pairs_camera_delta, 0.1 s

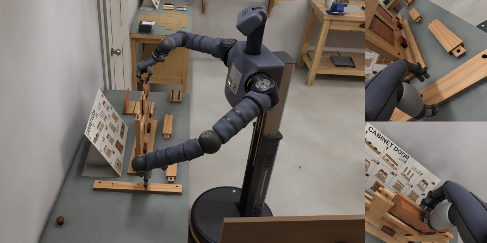R -198 -210 1892, -7 83 56, -100 -4 -7, 0, tips 15 38 124, 24 54 125, 5 53 126, -10 43 56, -22 42 51. L -169 281 1716, -4 83 56, -3 56 -83, 59, tips 15 -10 124, 24 -83 125, 7 -84 126, -10 -40 66, -21 -39 60. Base. Camera 1268, 5 -82 -56

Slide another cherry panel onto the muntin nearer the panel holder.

R: position x=-1 y=+16 z=+12 rotation rx=+0.0 ry=+0.0 rz=+0.1 grip=-1 thumb thumb_x=+0 thumb_y=+21 thumb_z=-9 index index_x=-3 index_y=-9 index_z=-4 middle middle_x=+0 middle_y=-11 middle_z=-6 ring ring_x=+0 ring_y=+0 ring_z=+0 little little_x=+1 little_y=+0 little_z=+0 | L: position x=+0 y=+0 z=+0 grip=+1 thumb thumb_x=+0 thumb_y=+0 thumb_z=+0 index index_x=+0 index_y=+0 index_z=+0 middle middle_x=+0 middle_y=+0 middle_z=+0 ring ring_x=+0 ring_y=+0 ring_z=+0 little little_x=+0 little_y=+0 little_z=+0 | base forward=+0 left=+0 turn_left=+0.0
